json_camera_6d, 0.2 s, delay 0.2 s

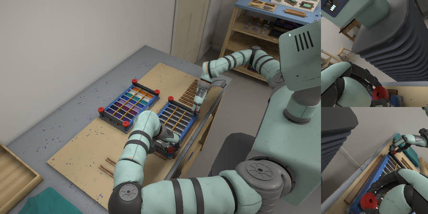R 177 15 967, -5 68 74, -54 60 -59, 18, tips 9 25 103, 21 57 105, 5 55 104. L 41 171 814, -5 68 74, -98 12 -18, 18, tips 17 -24 104, 19 -56 106, 3 -53 105. Base. Camera 784, 5 -68 -73
{"right": {"position": [0.177, 0.015, 0.967], "rotation": [0.841, 0.423, -0.337, -0.539, 0.603, -0.588], "gripper": 0.018, "thumb": [0.009, 0.025, 0.103], "index": [0.021, 0.057, 0.105], "middle": [0.005, 0.055, 0.104]}, "left": {"position": [0.041, 0.171, 0.814], "rotation": [0.210, 0.727, -0.654, -0.976, 0.122, -0.178], "gripper": 0.018, "thumb": [0.017, -0.024, 0.104], "index": [0.019, -0.056, 0.106], "middle": [0.003, -0.053, 0.105]}, "base": [0.000, 0.000, 0.000]}

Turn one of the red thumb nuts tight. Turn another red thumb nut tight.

{"right": {"position": [0.178, 0.015, 0.966], "rotation": [0.788, 0.477, -0.389, -0.614, 0.564, -0.552], "gripper": 0.003, "thumb": [0.024, 0.049, 0.093], "index": [0.018, 0.043, 0.100], "middle": [0.005, 0.044, 0.099]}, "left": {"position": [0.041, 0.171, 0.814], "rotation": [0.110, 0.735, -0.669, -0.992, 0.045, -0.114], "gripper": 0.004, "thumb": [0.005, -0.049, 0.093], "index": [0.018, -0.040, 0.100], "middle": [0.004, -0.043, 0.100]}, "base": [0.000, 0.000, 0.000]}
